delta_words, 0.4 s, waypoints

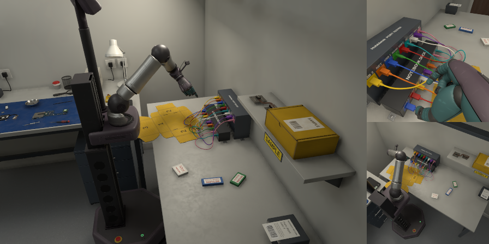R 50 797 1635, 55 82 15, 26 0 -97, 30, tips 15 16 124, 15 78 125, 6 43 74, -10 40 66, -21 39 60. Base. Camera 1819, -2 53 85, 100 4 0

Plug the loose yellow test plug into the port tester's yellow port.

R left 101 up 2 near 21 tipnear 1 ccw 5 tipleft 2 open 4t500497500i500502500m500499499l500500500 B500500500
